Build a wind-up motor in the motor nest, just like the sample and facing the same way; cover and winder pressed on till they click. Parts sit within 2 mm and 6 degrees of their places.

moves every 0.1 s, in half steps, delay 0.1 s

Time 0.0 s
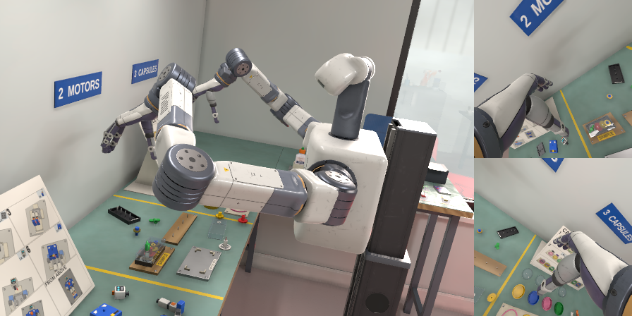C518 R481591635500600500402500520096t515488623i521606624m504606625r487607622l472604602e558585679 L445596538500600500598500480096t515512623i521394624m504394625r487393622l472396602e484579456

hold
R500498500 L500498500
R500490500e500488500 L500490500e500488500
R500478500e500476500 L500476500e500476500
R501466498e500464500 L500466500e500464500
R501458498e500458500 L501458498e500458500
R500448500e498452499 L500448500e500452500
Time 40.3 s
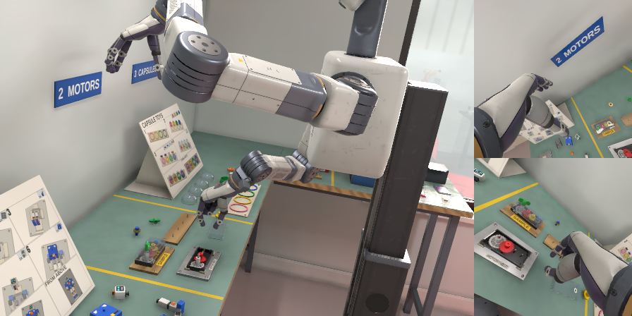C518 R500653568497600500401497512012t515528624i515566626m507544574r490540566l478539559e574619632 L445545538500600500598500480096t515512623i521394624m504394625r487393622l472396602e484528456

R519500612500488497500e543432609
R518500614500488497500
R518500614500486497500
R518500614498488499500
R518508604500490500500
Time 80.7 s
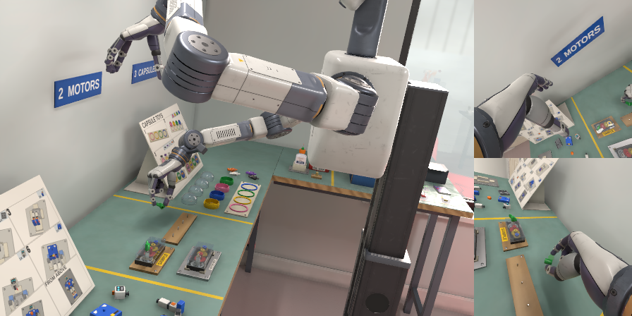C518 R461650588505595468418486444010t515532625i515571626m506544568r490541561l479540555e547593656 L445545538500600500598500480096t515512623i521394624m504394625r487393622l472396602e484528456

R535492451522486527500
R533494450522486527500
R533496450522484527500
R533498450522484527500
R535502451522486527500
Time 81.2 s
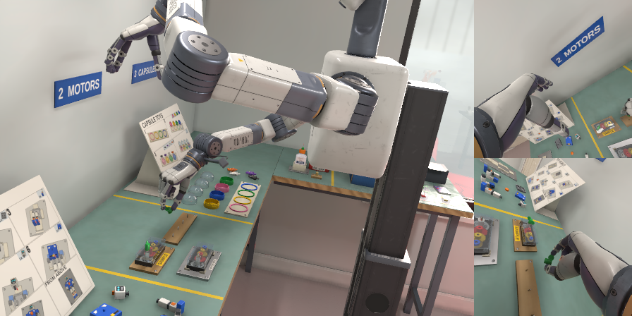C518 R469648576484598486432479430010t516532625i515571625m506544568r490542561l479540555e551595656 L445545538500600500598500480096t515512623i521394624m504394625r487393622l472396602e484528456

R535502451522486530500
R534502452522486530500
R532502451523486528500
R532502451523486528500
R534502452523486528500
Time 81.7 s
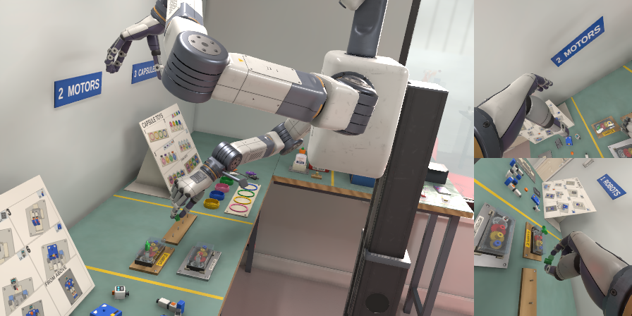C518 R478648562458591503449479417010t516532625i515571625m506544568r490542561l479540555e558607647 L445545538500600500598500480096t515512623i521394624m504394625r487393622l472396602e484528456

R536502452522486527500
R534502452522486527500
R534504452523486528500
R534504452523486528500
R535504451522486530500
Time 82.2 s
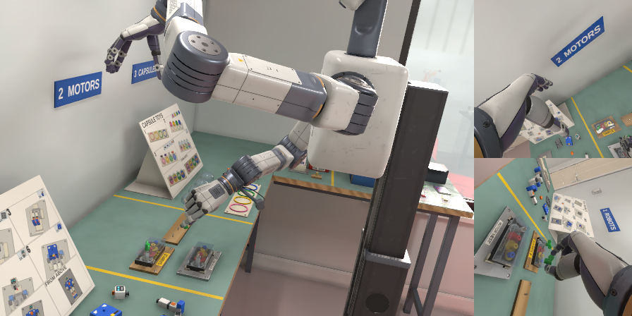C518 R486648550436575513464486408010t516532625i515571625m506544568r490542561l479540555e565615638 L445545538500600500598500480096t515512623i521394624m504394625r487393622l472396602e484528456

R538504448522484530500e517524465
R540508442520486526500e517522462
R540514439517488520500
R536526447512492516500
R523538470508496509500
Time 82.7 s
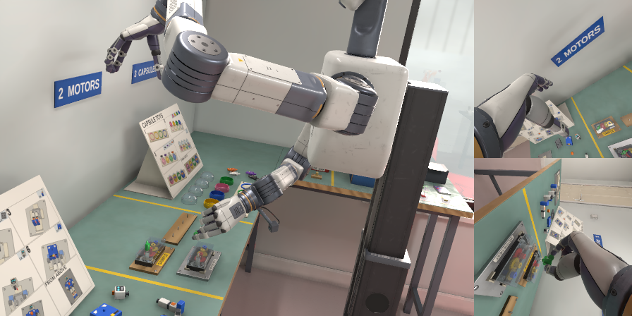C518 R495650536419556516478496403010t516532625i515571625m506544568r490542561l479540555e570621627 L445545538500600500598500480096t515512623i521394624m504394625r487393622l472396602e484528456

R508536491
R500520500
hold
hold
R500500500
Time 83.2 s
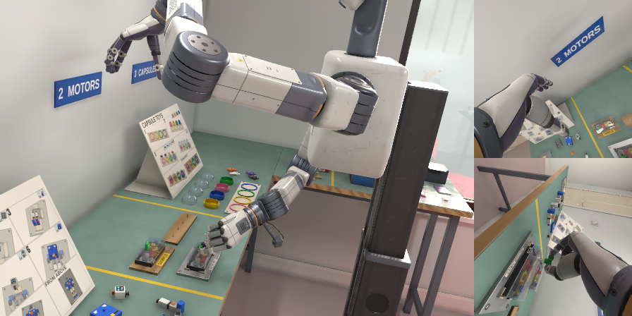C518 R497655534417554516479497402010t516532625i515571625m506544568r490542561l479540555e573622625 L444545538500600500598500480096t515512623i521394624m504394625r487393622l472396602e484528456

R500502500
R500504503
R500506503
R500508503
R500508500
hold
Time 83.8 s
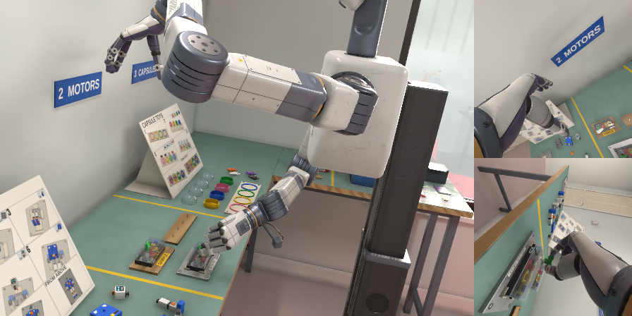C518 R497657534417554516479497402010t516532625i515571625m506544568r490542561l479540555e573622625 L445545538500600500598500480096t515512623i521394624m504394625r487393622l472396602e484528456

R500502500
R500504500
hold
hold
hold
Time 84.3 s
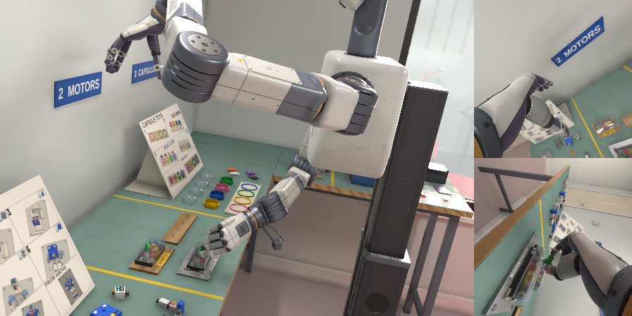C518 R497658534417554516479497402010t516532625i515571625m506544568r490542561l479540555e573622625 L445545538500600500598500480096t515512623i521394624m504394625r487393622l472396602e484528456

R500502500
Rt500504499i500496499
R500502500t500501500i500499500
Rt500499500i500501500
Rt500497500i500503500
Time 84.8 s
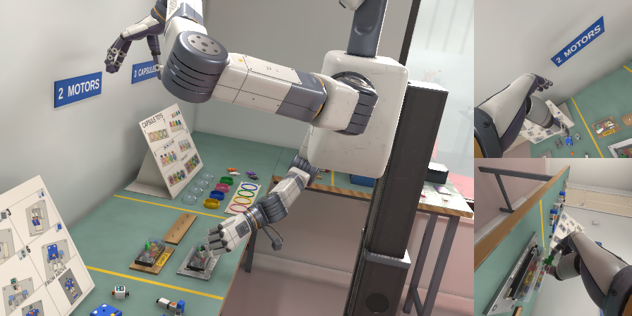C518 R497658534417554516479497402011t516531625i515571625m506544568r490542561l479540555e573622625 L445545538500600500598500480096t515512623i521394624m504394625r487393622l472396602e484528456

Rt500495500i500505500
Rt500485499i500510500m500500503r500500502l500500502
Ri500505500m500500504r500498503
Ri500501500m500500504r500498503
Rt499497500i500498500m500500503r500499503l500500502
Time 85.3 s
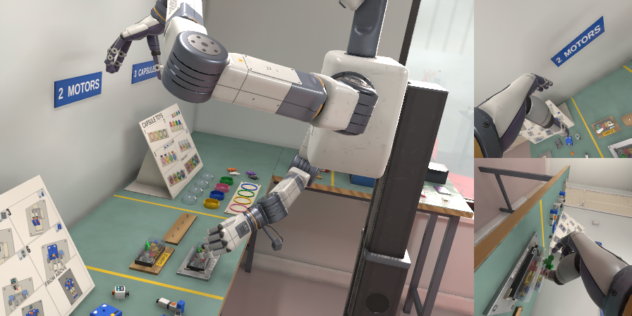C518 R497658534417554516479497402028t516519625i515580625m506543571r491541562l479540556e573622625 L445545538500600500598500480096t515512623i521394624m504394625r487393622l472396602e484528456

hold
R500498500
R500486500l500499501
R500474506
R501478520
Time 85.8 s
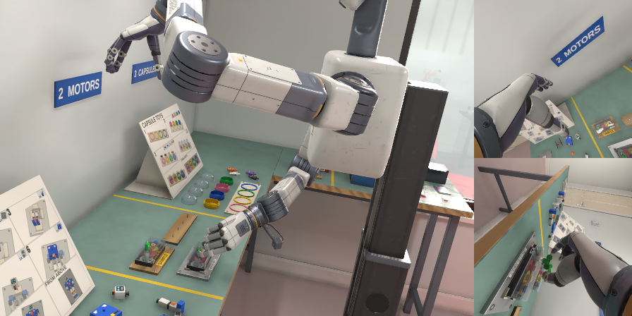C518 R497656534417554516479497402030t515515625i515578626m506543574r491540565l478539559e573622625 L445545538500600500598500480096t515512623i521394624m504394625r487393622l472396602e484528456

R501490533r499500501
R501498535l501500501
R501498530
R501500517
hold
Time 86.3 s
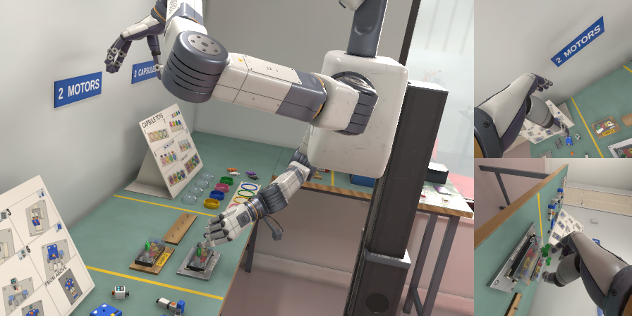C518 R497654541417554516479497402030t515515625i515578626m506543574r490540566l479539560e574620632 L445545538500600500598500480096t515512623i521394624m504394625r487393622l472396602e484528456

hold
R500500500
hold
R502506501
R502514501
R502520501
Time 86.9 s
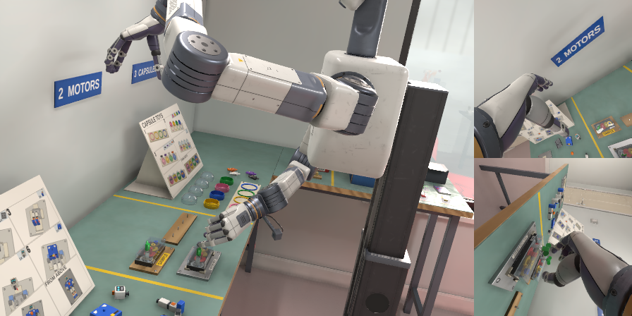C518 R498655542417554516479497402030t515515625i515578626m506543574r490540566l479539560e575619632 L445545538500600500598500480096t515512623i521394624m504394625r487393622l472396602e484528456

R502520501
R502524504
R502528504i502500500e499500502
Re495500503
Ri503497500
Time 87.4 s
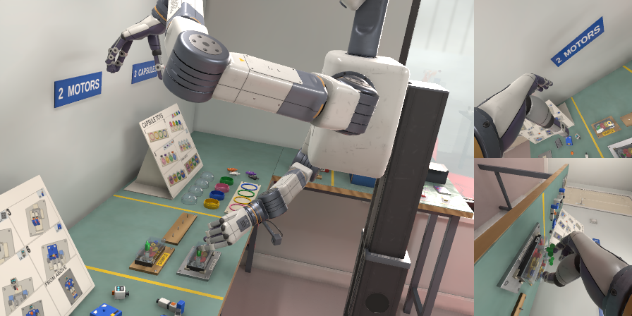C518 R498657542416552515479495402031t515515625i513580625m506543574r490540566l479539560e576620632 L445545538500600500598500480096t515512623i521394624m504394625r487393622l472396602e484528456

R502508501
R502496501i504496501
R500484500i504496501
R497472500
R498464499i501497500
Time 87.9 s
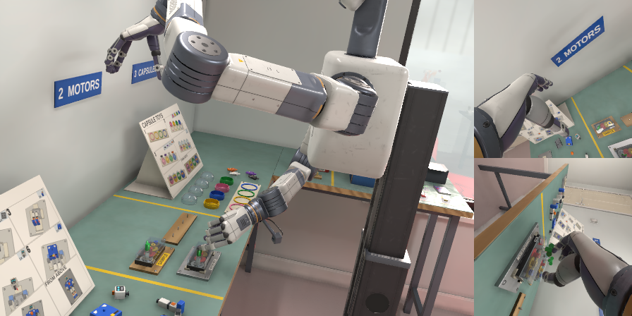C518 R498655542417554516479496402030t515515625i517577626m506543574r490540566l479539560e574619633 L444545537500600500598500480096t515512623i521394624m504394625r487393622l472396602e484528456

R500462500i499501500
R500476500i498502500
hold
hold
R504468498t500495500i500506500
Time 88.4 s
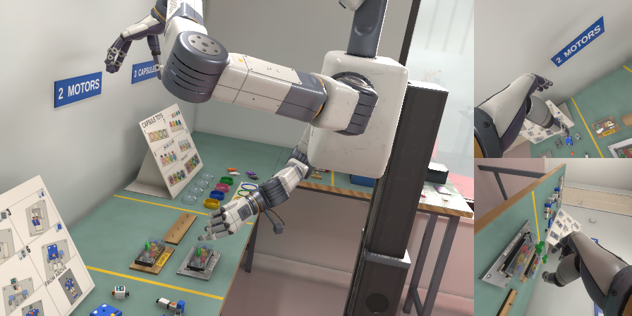C518 R498649542417554516479497402030t515515625i515578626m506543574r490540566l479539560e572619634 L445545538500600500598500480096t515512623i521394624m504394625r487393622l472396602e484528456

R513436498t500494500i500507500
R528418495
R542420491e496500499
R548432491
R542452491500500500500
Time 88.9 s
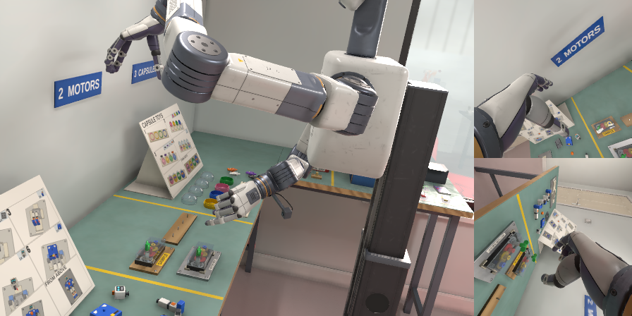C518 R503634541417554516479497402039t515510625i515584626m506543574r490540566l479539560e571618634 L445545538500600500598500480096t515512623i521394624m504394625r487393622l472396602e484528456

R525476495
hold
R500500500
R498500499
hold
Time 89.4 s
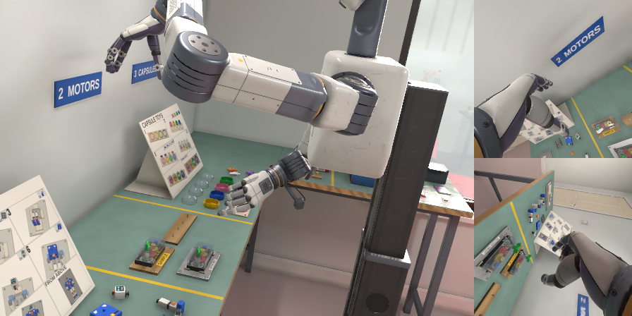C518 R509628540417554516479497402039t515510625i515584626m506543574r490540566l479539560e573619633 L445545538500600500598500480096t515512623i521394624m504394625r487393622l472396602e484528456

hold
hold
hold
hold
hold
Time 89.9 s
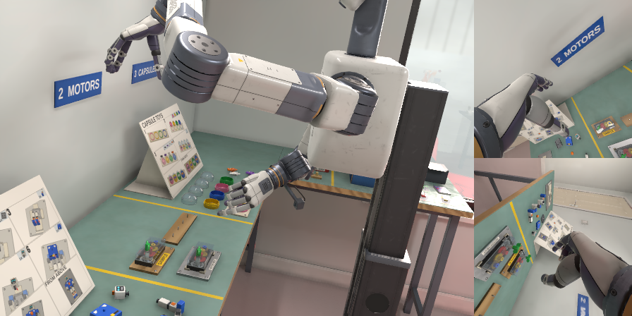C518 R509628540417554516479497402039t515510625i515584626m506543574r490540566l479539560e573619633 L445545538500600500598500480096t515512623i521394624m504394625r487393622l472396602e484528456

hold
hold
hold
hold
hold
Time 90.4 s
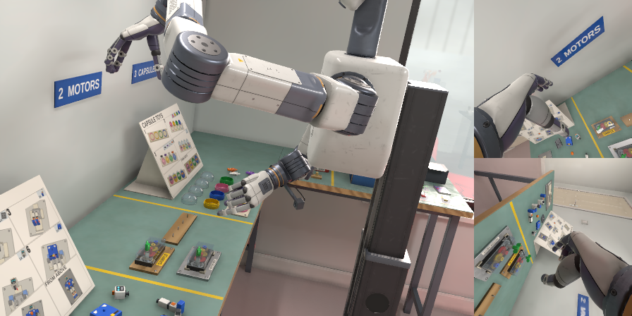C518 R508628540417554516479497402039t515510625i515584626m506543574r490540566l479539560e573619633 L445545538500600500598500480096t515512623i521394624m504394625r487393622l472396602e484528456

done
